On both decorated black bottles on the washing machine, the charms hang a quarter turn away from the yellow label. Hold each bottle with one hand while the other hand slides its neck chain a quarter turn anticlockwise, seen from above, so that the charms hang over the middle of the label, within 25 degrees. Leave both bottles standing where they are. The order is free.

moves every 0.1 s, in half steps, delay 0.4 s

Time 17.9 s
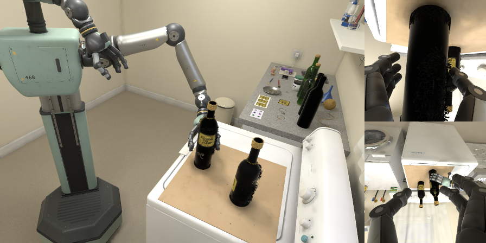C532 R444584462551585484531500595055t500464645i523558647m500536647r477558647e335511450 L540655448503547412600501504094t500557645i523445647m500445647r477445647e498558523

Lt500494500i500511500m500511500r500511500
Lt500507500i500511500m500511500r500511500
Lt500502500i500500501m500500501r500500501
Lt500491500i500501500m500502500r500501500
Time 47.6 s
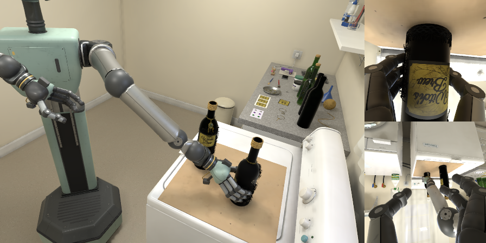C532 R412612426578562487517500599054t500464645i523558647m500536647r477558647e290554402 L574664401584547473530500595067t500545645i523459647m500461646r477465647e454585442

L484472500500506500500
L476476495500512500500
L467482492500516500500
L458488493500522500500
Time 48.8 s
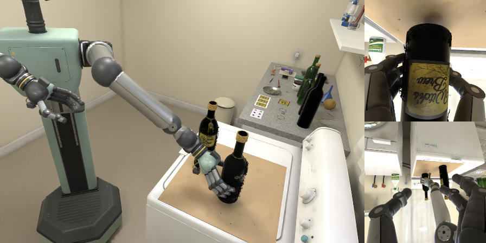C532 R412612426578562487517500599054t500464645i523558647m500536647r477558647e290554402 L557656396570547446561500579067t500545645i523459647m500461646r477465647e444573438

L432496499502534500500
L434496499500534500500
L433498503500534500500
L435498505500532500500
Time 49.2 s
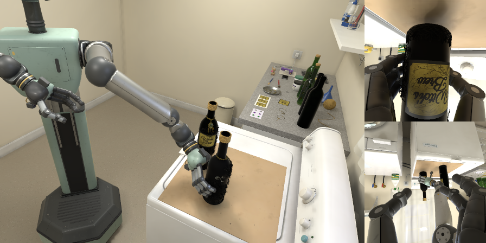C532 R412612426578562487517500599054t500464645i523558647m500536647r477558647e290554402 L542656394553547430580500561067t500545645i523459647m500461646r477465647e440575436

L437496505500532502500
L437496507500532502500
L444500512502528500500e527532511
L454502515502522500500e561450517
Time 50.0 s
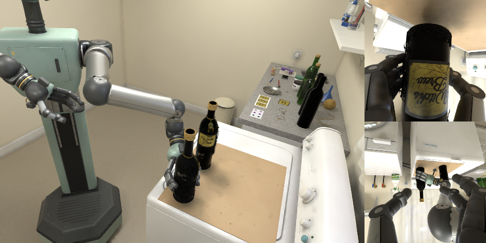C532 R411612426578562487517500599054t500464645i523558647m500536647r477558647e290554402 L517656395519548414598499521067t500545645i523459647m500461646r477465647e439591436

R511492511500508500500 L423496522502532502500e568438556
R518490516500512500500 L417494527500534502500e559452553
R526488519500516500500 L412494533500536502500e547462547
R530486521500518500500 L407496538502536502500e536468540
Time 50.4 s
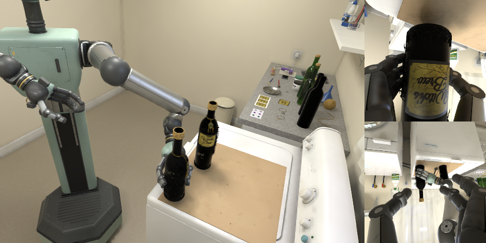C532 R412612426578562486518500598054t500464645i523558647m500536647r477558647e292553402 L505657397505547412600500505067t500545645i523459647m500461646r477465647e458568445

R532488524500520500500 L409498542502532502500e534476540
R534486524498522500500 L408496546500532500500e535472546
R534486524498522500500 L410496551500530500500e535474548
R533486526500520500500 L412496555502528502500e524480537
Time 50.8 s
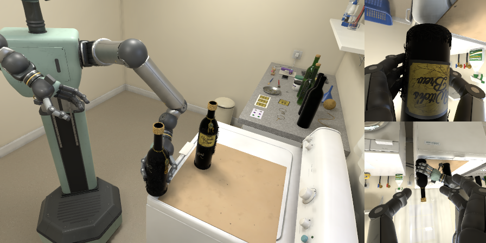C532 R416610428576562480526500597054t500464645i523558647m500536647r477558647e301547404 L490656402485547413599500483067t500545645i523459647m500461646r477465647e466560454

R530488521500518500500 L418494553502524502500e512490519
R524488517500516500500 L424496550502520502500e508492515
R517490512500512498500 L439496544500516500500e509496513
R509494509500508498500 L450496539500512500500e505500507
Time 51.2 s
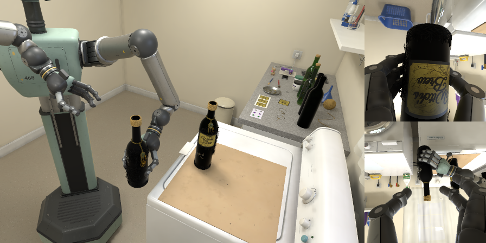C532 R424608433572562468540500591054t500464645i523558647m500536647r477558647e320536412 L471656412467547418592499462067t500545645i523459647m500461646r477465647e474554463

R503496506500504500500 L463496530500510500500e504500504
L476496521e505500509
L485496512502504502500e505498509
hold
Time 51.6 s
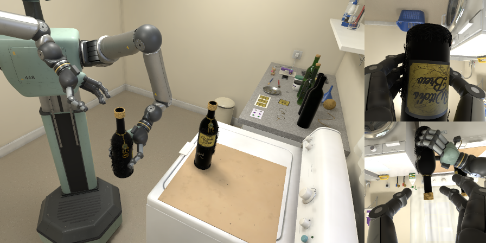C532 R431606436568562460551500586054t500464645i523558647m500536647r477558647e332531421 L456656422455547424586500449067t500545645i523459647m500461646r477465647e476552467

hold
hold
L498496504500500498500
hold
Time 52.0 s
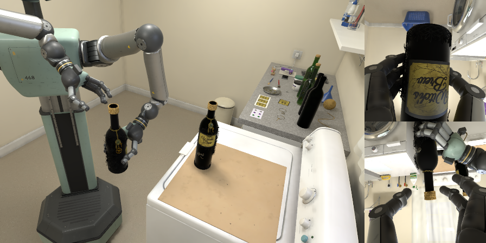C532 R431605437567562459552500585054t500464645i523558647m500536647r477558647e334530422 L450656427451547427583501445067t500545645i523459647m500461646r477465647e477551469

hold
R494496501
hold
hold
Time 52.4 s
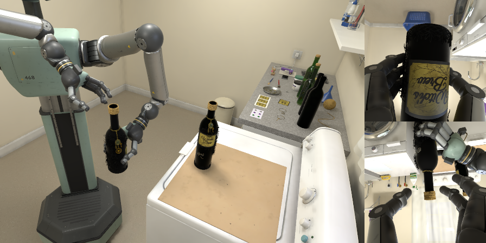C532 R431605437567562459552500585054t500464645i523558647m500536647r477558647e334530422 L450656427451548427583500445067t500545645i523459647m500461646r477465647e477551469

R506506501
R514514498
R525524495498502500500
R533530490
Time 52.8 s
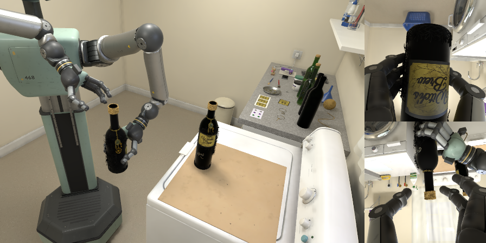C532 R431605436567562459552500585054t500464645i523558647m500536647r477558647e333530422 L450656427451548427583500445067t500545645i523459647m500461646r477465647e477551469

R540536484 L498496502
R543540478
R541538478500500498500
R536534480500502498500
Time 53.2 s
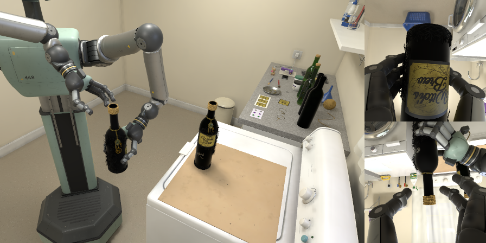C532 R436609435567562458553501585054t500464645i523558647m500536647r477558647e337532422 L450656427451548427583500445067t500545645i523459647m500461646r477465647e477551469

R528526483
R517518490
R506508497
hold
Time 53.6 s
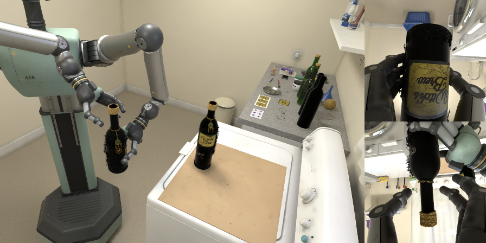C532 R446618430566561458554500584054t500464645i523558647m500536647r477558647e344540420 L450656427451548427583500445067t500545645i523459647m500461646r477465647e477551469

hold
R496498500
hold
hold
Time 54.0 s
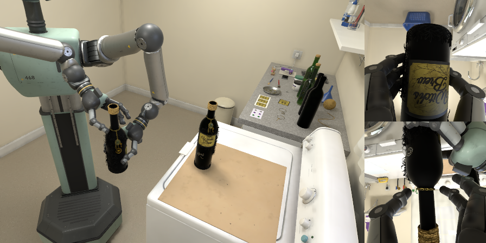C532 R450622428566561457554500584054t500464645i523558647m500536647r477558647e348544420 L450656427451548427583500445067t500545645i523459647m500461646r477465647e477551469

hold
Rt500506501m500497501
hold
Rt500506500
Rt500507500m500497501
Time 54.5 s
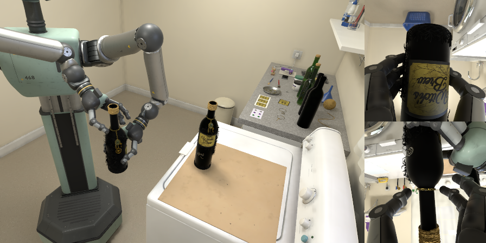C532 R450622427566561457554500584054t500464645i523558647m500536647r477558647e348544419 L450656427451548427583500445067t500545645i523459647m500461646r477465647e477551469

Rt500507500
Rm500497501
Rm500497501
Rm500497501
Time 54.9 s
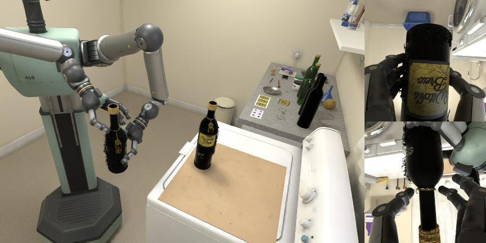C532 R450622427566561457554500584045t500470645i523558647m500533648r477558647e348544419 L450656427451548427583500445067t500545645i523459647m500461646r477465647e477551469

Rm500496500
Rm500495500
Rm500495500
Rm500495500
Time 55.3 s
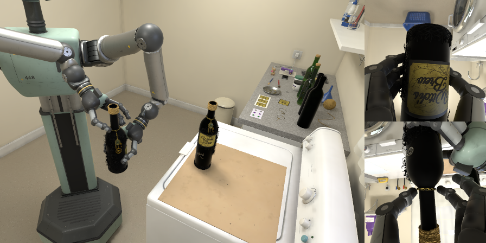C532 R450622427566561457554500584037t500475645i523558647m500530649r477558647e348544419 L450656427451548427583500445067t500545645i523459647m500461646r477465647e477551469

Rt500500499m500494499
hold
R496500502500498500500t500499499
R496498502500490500500t500500499e481502486
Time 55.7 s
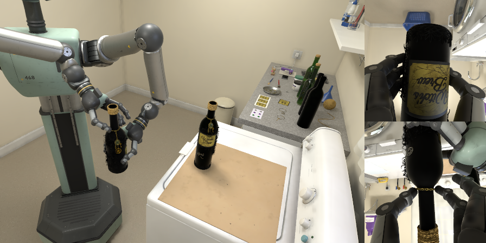C532 R450622427566561457554500584033t500475645i523558647m500526650r477558647e348544419 L450656427451548427583500445067t500545645i523459647m500461646r477465647e477551469

R494498499500480500500t500501500e465506474
R494498497500472500500t500503500
R494496495500466498500
R494498497500462498500
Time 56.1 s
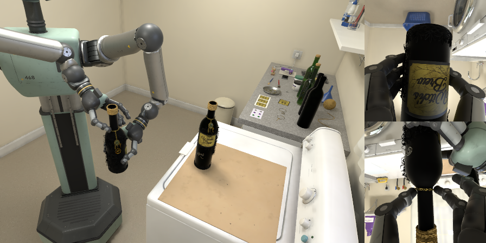C532 R450622428567561458553500585032t500474645i523558647m500524649r477558647e347544419 L450656427451548427583500445067t500545645i523459647m500461646r477465647e477551469

R496498498500462500500e444524464
R496498498500464500500
R498496498500462500500
R498496498500462500500
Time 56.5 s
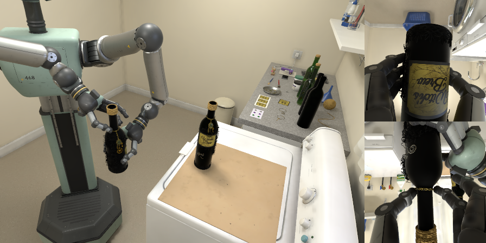C532 R449622427575561474533500594031t500475645i523558647m500524649r477558647e337547412 L450656427451548427583500445067t500545645i523459647m500461646r477465647e477551469

R496498496500464498500e472520483 L498496502498500500500
R496498496500464498500
R496498496500462500500
R498498498500462500500
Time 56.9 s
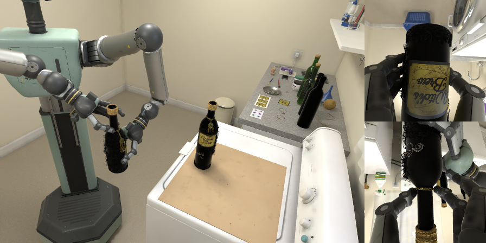C532 R449622426579562499502500600031t500475645i523558647m500524649r477558647e325553404 L450656427451548427583501445067t500545645i523459647m500461646r477465647e477551469

R498498498500464500500
R498498498500464500500
R498498498500464500500
R500498496500464500500
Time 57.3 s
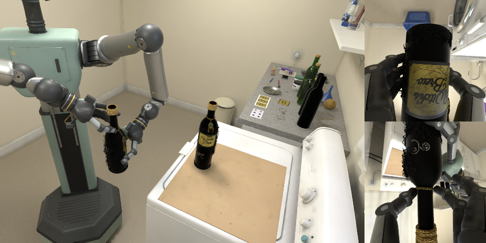C532 R449622426577561518477500597031t500476645i523558647m500524649r477558647e322555402 L450656427451547427583500445067t500545645i523459647m500461646r477465647e477551469

R500498498500464500500
R500498498500464500500
R500498498500464500500
R500498498500464500500
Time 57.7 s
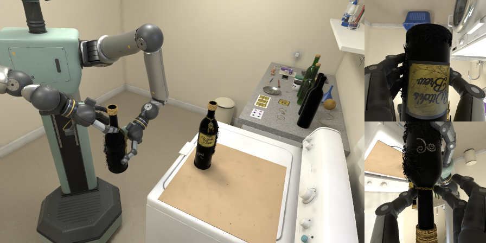C532 R450622425569562539451500587031t500476645i523558647m500524649r477558647e323558402 L450656427451547427583500445067t500545645i523459647m500461646r477465647e477551469

R500498500500464500500t500499500
R500498500500464500500
R500498500500464500500
R502498500500464498500
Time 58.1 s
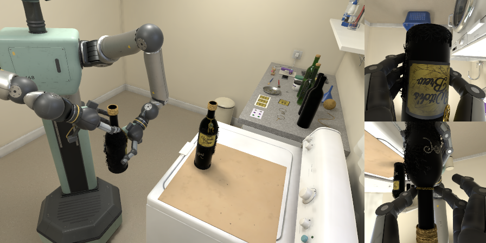C532 R450622425555562556429500570031t500476645i523558647m500524649r477558647e331560404 L450657427451547427583501445067t500545645i523459647m500461646r477465647e477551469

R502498500500464498500
R500498500500470500500
R500498502498478500500
R498498504498488500500
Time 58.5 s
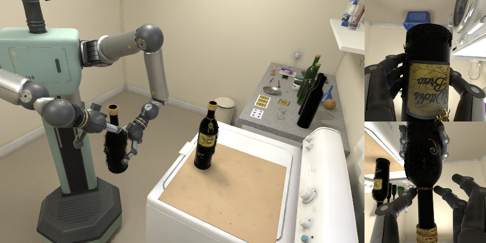C532 R450622425538561569412500548032t500475645i523558647m500524649r477558647e343562408 L450656427451547427583501445067t500545645i523459647m500461646r477465647e477551469

R496498504500496500500
hold
hold
R496500504500508500500 L498496502500500498500
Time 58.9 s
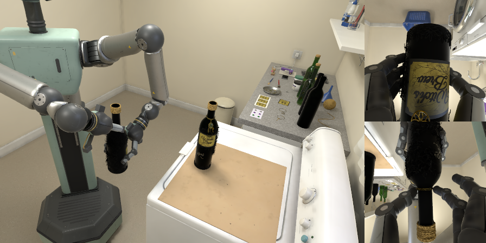C532 R451622424523562575404500529030t500475645i523558647m500523649r477558647e356566415 L450657427451547427583500445067t500545645i523459647m500461646r477465647e477551469

R496500504500516500500
R494498503500524500500
R492496503500528500500
R492496503500530500500
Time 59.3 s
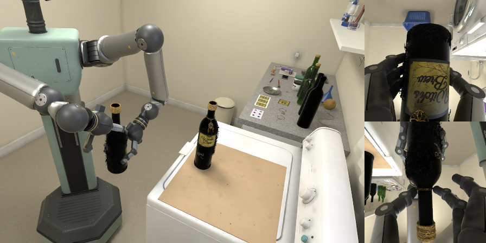C532 R451622425524561575405500530030t500475645i523558647m500523649r477558647e355566415 L450657427451547427583500445067t500545645i523459647m500461646r477465647e477551469

R494496503500528500500
R494498503500524500500
R496498504500520500500
R496498504
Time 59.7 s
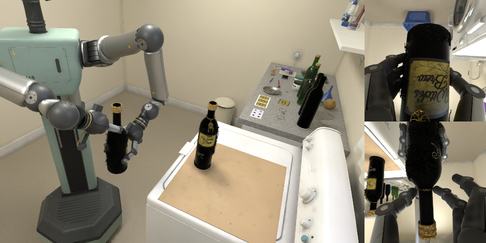C532 R451622425536561570411500546030t500475645i523558647m500523649r477558647e347563410 L450656427451547427583500444067t500545645i523459647m500461646r477465647e477551469

hold
hold
hold
hold
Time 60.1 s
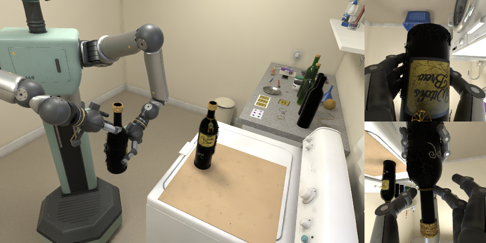C532 R450622425547561563420499561030t500475645i523558647m500522649r477558647e337561406 L450656427451547427583500444067t500545645i523459647m500461646r477465647e477551469

Rt500496500m500502500
Rm500503500
Rt500496500
Rt500496500m500503500
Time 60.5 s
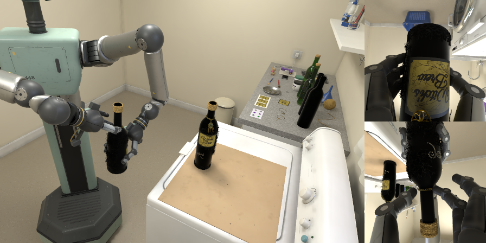C532 R450622425547561563420499560030t500475645i523558647m500522649r477558647e337561406 L450657427451547427583500445067t500545645i523459647m500461646r477465647e477551469

Rt500496500m500503500
Rt500496500
Rt500496500
Rt500496500m500501500
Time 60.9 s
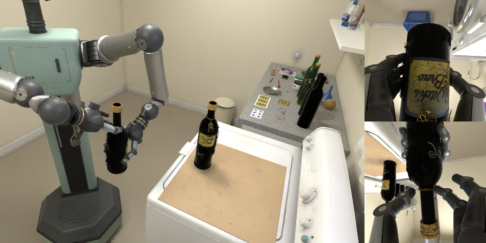C532 R450622425547561563420499560036t500471645i523558647m500525649r477558647e337561406 L450656427451547427583500445067t500545645i523459647m500461646r477465647e477551469

Rt500496500m500501500
hold
Rm500501500
hold
Rm500503499
R499498506498502498500
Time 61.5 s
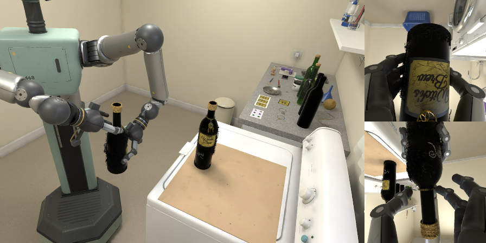C532 R450622425547561563420499560046t500465645i523558647m500528649r477558647e337561406 L450656427451547427583500445067t500545645i523459647m500461646r477465647e477551469

R503498510
R504498515m500503499
R504498515
R504498515m500503499
R503498512m500503499
R499498508m500503499
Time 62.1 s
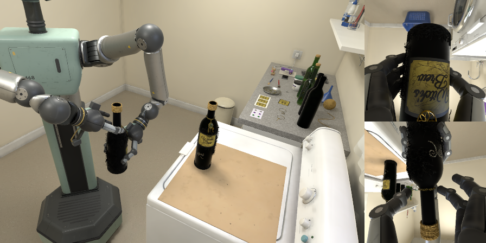C532 R451622426548561562421500561049t500464645i523558647m500531648r477558647e337561406 L450656427451547427583500445067t500545645i523459647m500461646r477465647e477551469

hold
hold
Rt500506500m500498501
hold
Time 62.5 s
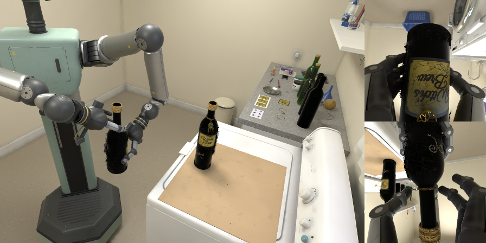C532 R453622428548561562421500561052t500464645i523558647m500534647r477558647e339561406 L450656427451547427583500445067t500545645i523459647m500461646r477465647e477551469

Rt500506500
Rt500506500m500497501
Rt500506500
Rt500506500m500497501
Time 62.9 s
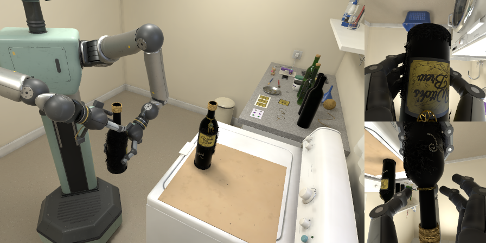C532 R453622428548561562421500561051t500466645i523558647m500535647r477558647e339561406 L450656427451547427583500445067t500545645i523459647m500461646r477465647e477551469

Rt500506500
Rt500505500m500497501
Rt500504500m500497501
Rm500497501
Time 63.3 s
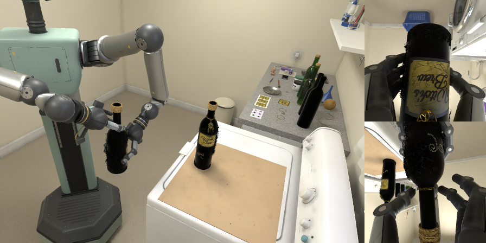C532 R453622428548561562421500561041t500473645i523558647m500532648r477558647e339561406 L450656427451547427583500445067t500545645i523459647m500461646r477465647e477551469

Rm500496500
Rm500495500
Rt500501500m500495500 Li500514498m500513499r500508499
R496498502500504500500t500502500m500495500
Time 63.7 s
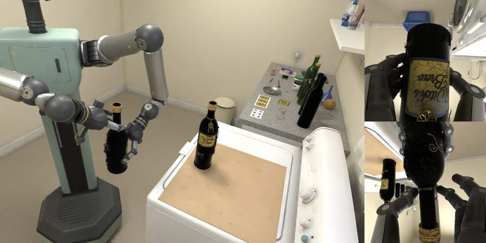C532 R453622428548561562421500561034t500478645i523558647m500529649r477558647e339561406 L450656427451547427583500445067t500545645i523459647m500461646r477465647e477551469

R494498499500508500500t500502499m500494499e494494499
R492498497500510500500t500503499e490494497
R492498497498510500500
R492498497498512500500
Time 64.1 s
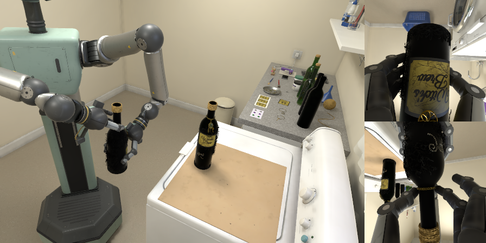C532 R453622428549561562421500561030t500478645i523558647m500526650r477558647e339561406 L450657427451547427583500445067t500545645i523459647m500461647r477465647e477551469

R492500497500512498500 L498494502500500500500
R492498495500512498500 L498494504
R492500495500512500500
R492500497500510500500
